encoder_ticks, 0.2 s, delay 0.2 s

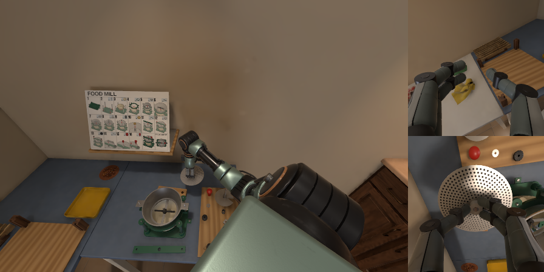R joints 16 26 86 25 -102 -126, 493 -401 211, 0 -1 -100, -56 83 -1, 12, tips 0 -17 145, 12 11 147, -12 12 146. L joints -17 11 128 -31 -52 108, 507 366 365, 84 43 -34, 29 -87 -39, 32, tips 0 25 145, 12 -24 147, -12 -24 147. Torso joints 925. Base. Head -48 40. Camera 109 -65 896, 51 -57 -64, -75 -66 0
2230,2339,3029,2328,882,613,12,0,-17,145,12,11,147,-12,12,146,1850,2174,3503,1691,1458,3281,32,0,25,145,12,-24,147,-12,-24,147,925,0,0,2048,1498,2503

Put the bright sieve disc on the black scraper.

2234,2175,3104,2169,800,627,0,0,-9,143,12,4,144,-12,6,145,1849,2175,3503,1692,1457,3282,33,0,26,145,12,-24,147,-12,-25,147,925,0,0,2048,1498,2503
